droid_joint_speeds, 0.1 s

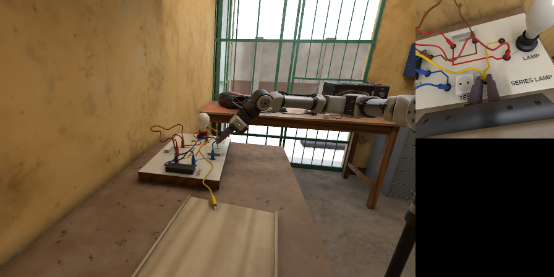R joints 84 83 -89 109 69 -53 22, 801 -210 79, 66 9 -74, 14 -99 0, 11. Torso joints 595. Base. Camera 610 628 360, 27 -91 -31, -96 -29 3

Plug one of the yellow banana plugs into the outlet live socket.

[0.01, -0.05, -0.01, 0.01, -0.06, 0.06, 0.01, 1.00, -0.001, 0.000, 0.000, 0.00]
